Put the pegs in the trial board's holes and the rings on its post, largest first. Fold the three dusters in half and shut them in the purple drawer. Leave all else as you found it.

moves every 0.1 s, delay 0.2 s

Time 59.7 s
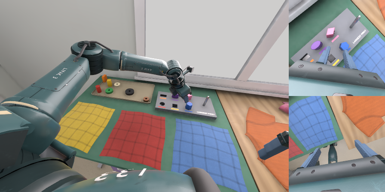C541 R591574265500600499591500458110e633530204 L554597352546587519538500407041e458533329 E524541

L456501522500487500500e467493497
L456501522500486500500
L456501522500486500500
L455502522500486500500
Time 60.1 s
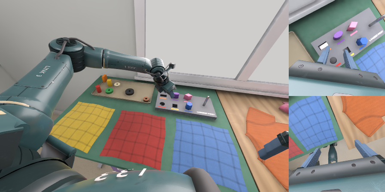C541 R591574265500600499591500458110e633530204 L536597361542587527554500416044e444530329 E524541

L455502522500487500500
L456501521500487500503
L456501521499487500500
L456501521499486501500e476500491
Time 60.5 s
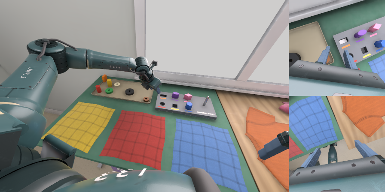C541 R591574265500600499591500458110e633530204 L517598371536587535570500428045e431531326 E524541

L455502522500486501500e479498491
L456501522501487500500e480499491
L456500522500487500500
L455501521500486500500
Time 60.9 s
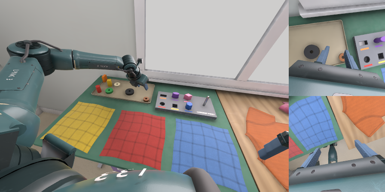C541 R591574265500600499591500458110e633530204 L499598380528587541583500444047e420531323 E524541

L455502521500486500500
L455501521500486500503
L456501521500487500500
L455501521500487501500e491499494
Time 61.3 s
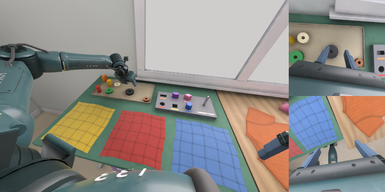C541 R591574265500600499591500458110e633530204 L480599389520587545592500461047e412532319 E524541

L455501521500487501500
L455500521500486500500
L456501520500486500500
L457501520500487500500
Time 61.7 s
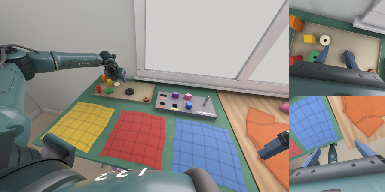C541 R591574265500600499591500458110e633530204 L462599398510587548598500479050e408532316 E524541

L461501518500489500500
L467501515500490500500
L478500510500493501500
L487500506500496501500
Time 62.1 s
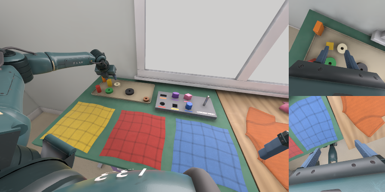C541 R591574265500600499591500458110e633530204 L445599406502587549600500496050e406534315 E524541

hold
L498500501
hold
hold
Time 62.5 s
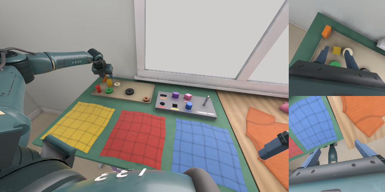C541 R591574265500600499591500458110e633530204 L440599408499587549600500502050e407534316 E524541

L500503501
L500506501501499500496
L500512502
L500516503500499500500
L500519503
L500518502500499500500
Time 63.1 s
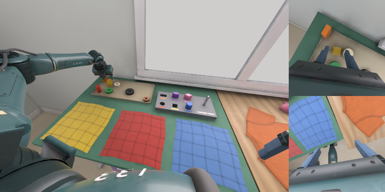C541 R591574265500600499591500458110e633530204 L440602409498587550600500502050e407535316 E524541

L500513501e505501503
L500508501
L500504500
hold
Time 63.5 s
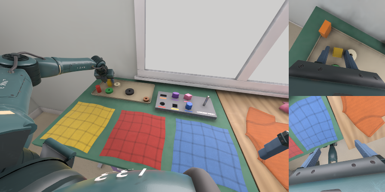C541 R591574265500600499591500458110e633530204 L440609410498587549600500504046e410538318 E524541

hold
hold
L500500500500500500460
L500500500500500500460
L500500500500500500460
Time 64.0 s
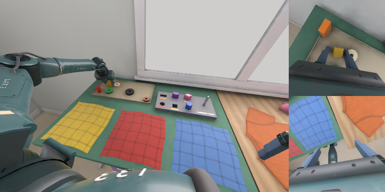C541 R591574265500600499591500458110e633530204 L440610410498587549600500504046e410538318 E524541

L500500500500500500467
hold
hold
hold
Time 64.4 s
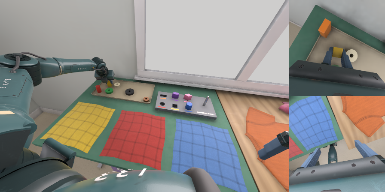C541 R591574265500600499591500458110e633530204 L440610410498587549600500504025e410538318 E524541

hold
L500496500
L500491500
L502482499
L504475498
L510474494
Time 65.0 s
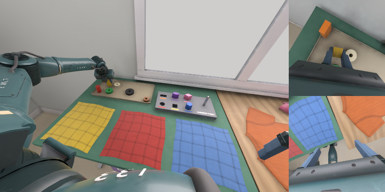C541 R591574265500600499591500458110e633530204 L440608409498587549600500504025e410537318 E524541

L517477489500501500500
L526485483500502500500
L533492478500503500500
L538498475500503500500
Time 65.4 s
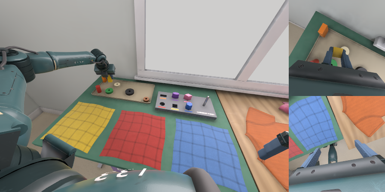C541 R591574265500600499591500458110e633530204 L445598406498587550600500503025e408534316 E524541

L539501475499503500500e505496503
L540501474499503500500e508495505
L541501474500503500500e510495506
L541502473500503499500e512495507
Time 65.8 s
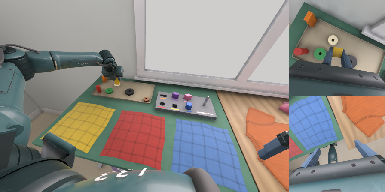C541 R591574265500600499591500458110e633530204 L460597396500587549600500499025e408532316 E524541

L540502474500504500500
L540501474500504500500
L541501474500503500500
L541501474500503500500
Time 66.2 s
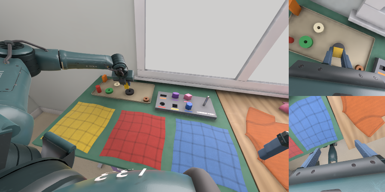C541 R591574265500600499591500458110e633530204 L477597385503587550600501493025e412530319 E524541

L541501474500503500500
L540502474499503500500e524497510
L540501474500503499500e528496510
L540501473500504500500e529495509
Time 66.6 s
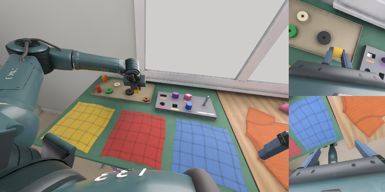C541 R591574265500600499591500458110e633530204 L494598373505587549599501489025e421529323 E524541

L540501473500504500500e533498509
L541501473500503500500e534498508
L540502474500503499500e535499506
L540501474500503500500
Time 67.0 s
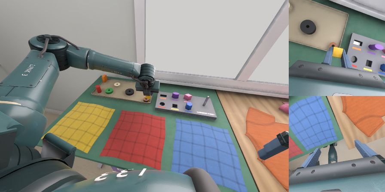C541 R591574265500600499591500458110e633530204 L511599362507587549599500485025e433528327 E524541

L540500475500503500500
L540501475500503500500
L538502475500503500500
L534501478500503500500
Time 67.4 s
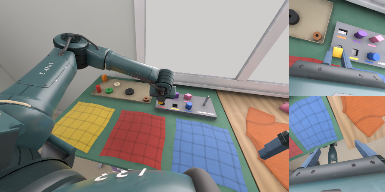C541 R591574265500600499591500458110e633530204 L527599351509587549598500480025e448527329 E524541

L529501481500503499500
L520500487
L512500492
hold
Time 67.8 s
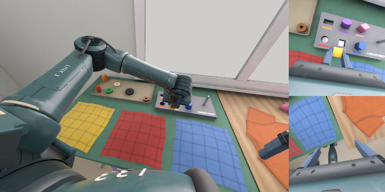C541 R591574265500600499591500458110e633530204 L541599342512587548597500476025e462529328 E524541

hold
hold
hold
hold
L501501503
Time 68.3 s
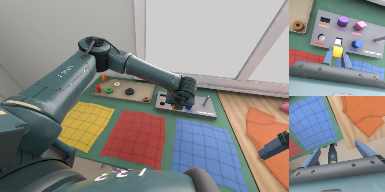C541 R591574265500600499591500458110e633530204 L543599341512587548597500476025e465529328 E524541

L502502506e504497499
L504503512e505498499
L505504516e503504500
L505506519e505507500
L506505518
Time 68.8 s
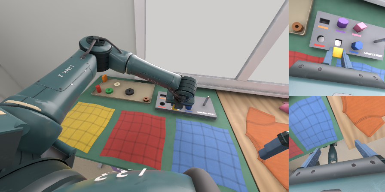C541 R591574265500600499591500458110e633530204 L544600343512587548597500476025e466529328 E524541

L505503514
L503502509
L501501504500500500500
hold
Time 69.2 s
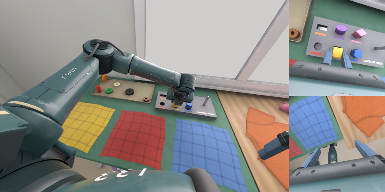C541 R591574265500600499591500458110e633530204 L546602351512587548597500476025e467531328 E524541

L500500500
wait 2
L500501500
L500503500
L500504500
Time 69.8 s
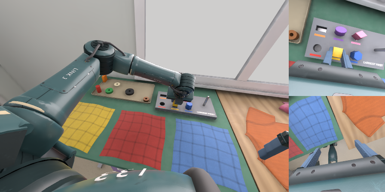C541 R591574265500600499591500458110e633530204 L546603352512587548597500476025e468532328 E524541

L500505500
L500505500
L500506500
L500505500
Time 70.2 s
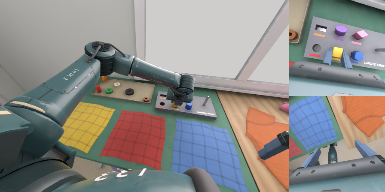C541 R591574265500600499591500458110e633530204 L546604352512587548597500476025e468533328 E524541

L499506500
L499507500
L499506500
L499505500
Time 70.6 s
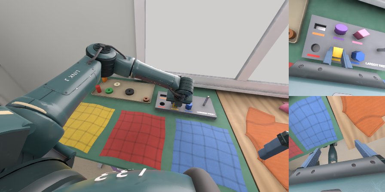C541 R591574265500600499591500458110e633530204 L546607352512587548597499476025e468534328 E524541

L499506500
L499506500
L499506500
L499505500
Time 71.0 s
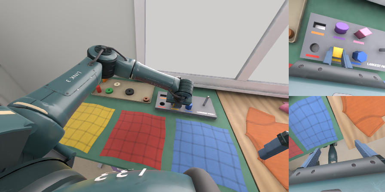C541 R591574265500600499591500458110e633530204 L546609352512587548597499476025e468535328 E524541

L499506500
L500500500500500500500
hold
hold
L499500500
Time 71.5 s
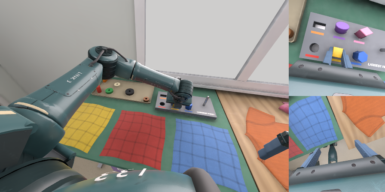C541 R591574265500600499591500458110e633530204 L547609352512587548597500477025e469536328 E524541

hold
hold
L499501500500500501514
hold
hold
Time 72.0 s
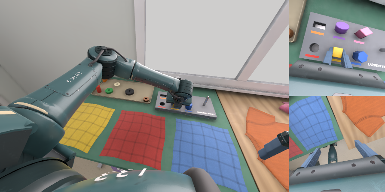C541 R591574265500600499591500458110e633530204 L546609352512587548597499477025e468536328 E524541

hold
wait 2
L500497500
L500494500
L499486501
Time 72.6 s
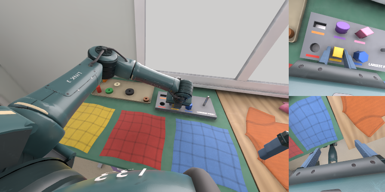C541 R591574265500600499591500458110e633530204 L546609352511587548597500477039e469536328 E524541

L497481502
L491477505
L485477509
L476483514
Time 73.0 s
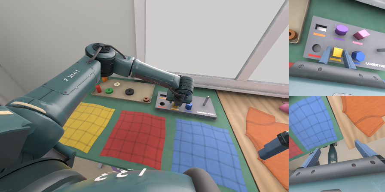C541 R591574265500600499591500458110e633530204 L546604352512587548597500477039e467533328 E524541

L468490519
L462497523
L460500524501501500500e462497500
L459501524e462497498
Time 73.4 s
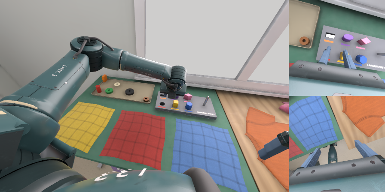C541 R591574265500600499591500458110e633530204 L536597358512587548597500477039e457529329 E524541

L459502524501500500500e462499496
L459502525501500500500e464502495
L459501525501500500500e467503494
L459501525e466503492
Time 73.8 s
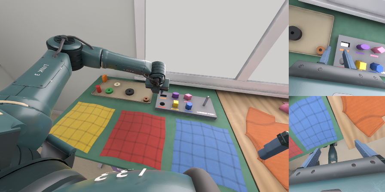C541 R591574265500600499591500458110e633530204 L520597368512586549597500476039e441529328 E524541

L459501525501500500500e469501491
L459501525
L459501525501500500500
L459501524
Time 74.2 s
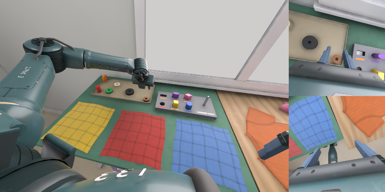C541 R591574265500600499591500458110e633530204 L503598378513585550597500476039e428530325 E524541

L459501524501500500500
L459501525
L459501525501500500500
L459501525e486501492
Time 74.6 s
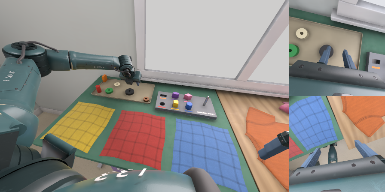C541 R591574265500600499591500458110e633530204 L486598389513585551597500475039e417532321 E524541

L460501524501501500500
L459500525
L459501525501500500500
L459501525
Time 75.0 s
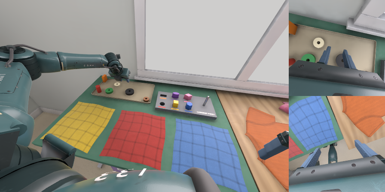C541 R591574265500600499591500458110e633530204 L469599400513584552597501475039e411533318 E524541

L459501524501500499500
L460500524
L459501525501500500500
L460501524
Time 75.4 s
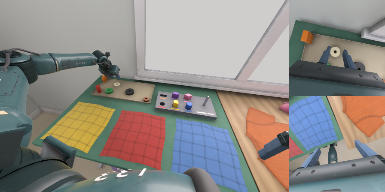C541 R591574265500600499591500458110e633530204 L452599410514584553597500475039e408536316 E524541

L462501523502501500500
L468500519
L475500515
L485500510
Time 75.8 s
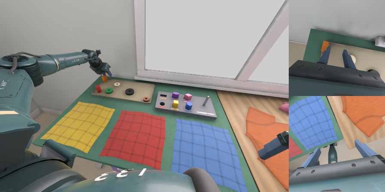C541 R591574265500600499591500458110e633530204 L435599420514583554597500474039e410539318 E524541

L492500506
L497500502
hold
hold
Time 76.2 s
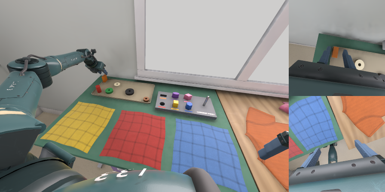C541 R591574265500600499591500458110e633530204 L428599425515582555597500474039e414542320 E524541

hold
L500502501
L500505501
L500512500
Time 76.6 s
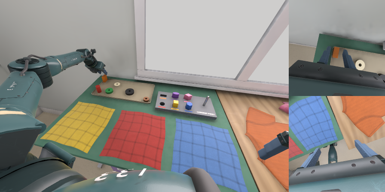C541 R591574265500600499591500458110e633530204 L427599425514582555597500474039e414542320 E524541

L500517500
L500519500500499500500
L500518500
L499513500
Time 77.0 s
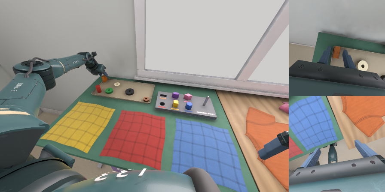C541 R591574265500600499591500458110e633530204 L427605425514582555597500474039e415544321 E524541

L500509500
hold
hold
hold
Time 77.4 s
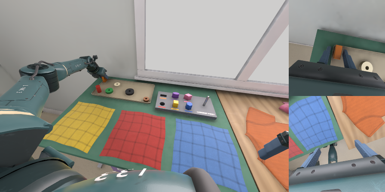C541 R591574265500600499591500458110e633530204 L427610425514582555597500475039e417547321 E524541

L500500500500500500461
hold
hold
hold
hold
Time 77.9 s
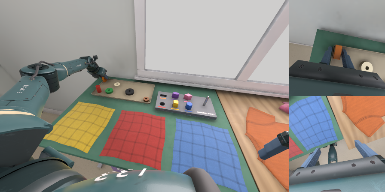C541 R591574265500600499591500458110e633530204 L427610425514582555597500475027e417547321 E524541

hold
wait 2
L500497500
L500493500
L501484499500501500500
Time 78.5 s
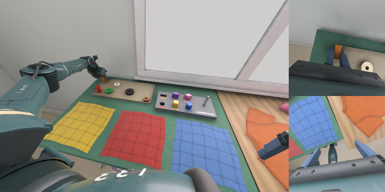C541 R591574265500600499591500458110e633530204 L427610425514582555597500475017e417547321 E524541

L503478498500502500500
L508474496500504500500
L516476493500507500500e490483496
L525483488500511500500
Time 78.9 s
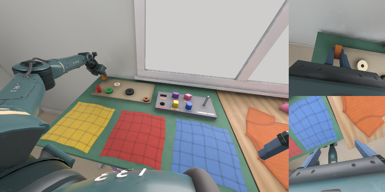C541 R591574265500600499591500458110e633530204 L428603424515582555596500473017e415544321 E524541

L533491484500515500500
L538498482500518500500
L542499481500519500500
L542501479500519500500
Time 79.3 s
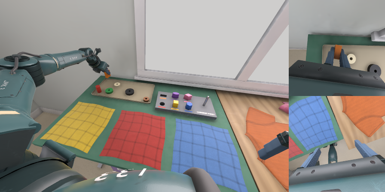C541 R591574265500600499591500458110e633530204 L439597419524582552590501457017e411539318 E524541

L542501479500519500500
L542502479499520499500
L543502479499520499500
L542502479500520500500
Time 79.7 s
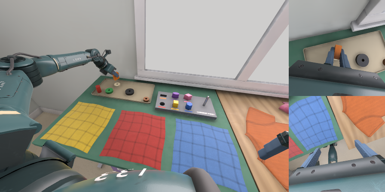C541 R591574265500600499591500458110e633530204 L457597411537582544575501434017e409539317 E524541

L542501479500520500500
L542501479500519500500
L542502478500519500500
L540501479500519500500
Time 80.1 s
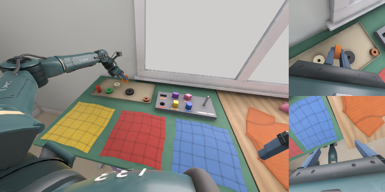C541 R591574265500600499591500458110e633530204 L474598402548582531553501415017e412540319 E524541

L540501479500519500500e517499510
L540501479500519500500
L540500479500520500500
L540501478499520500500
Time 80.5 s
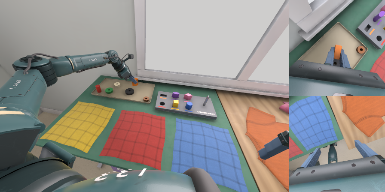C541 R591573265500600499591500458110e633529204 L491598392554582517528501404017e417541322 E524541

L540502479499519499500
L539501479500518500500
L537501480500518500500
L532501482500516500500
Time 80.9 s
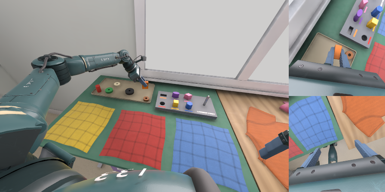C541 R591573265500600499591500458110e633530204 L508598383557582501500500400017e427542326 E524541

L525501486500513500500
L516500491500508500500
L510500494500504500500
L504500498500502500500
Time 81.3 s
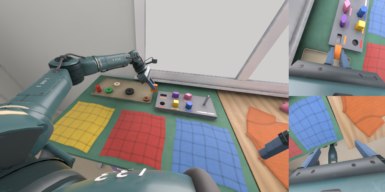C541 R591573265500600499591500458110e633530204 L520598376556582489479501402017e437543328 E524541

hold
hold
hold
L501500500
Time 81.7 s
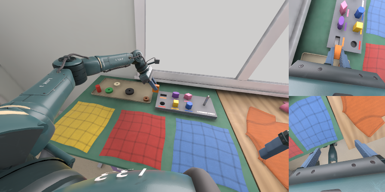C541 R591573265500600499591500458110e633530204 L522599376555582487476500403017e439544329 E524541

L503501499
L508502498
L513504498
L519505497
L522505496
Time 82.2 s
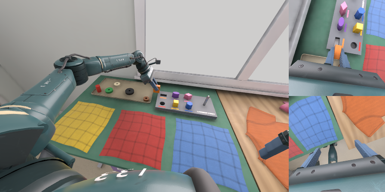C541 R591573265500600499591500458110e633530204 L524599375555582487477500403017e440544329 E524541

L520505496
L516504498
L510503499
L506501499
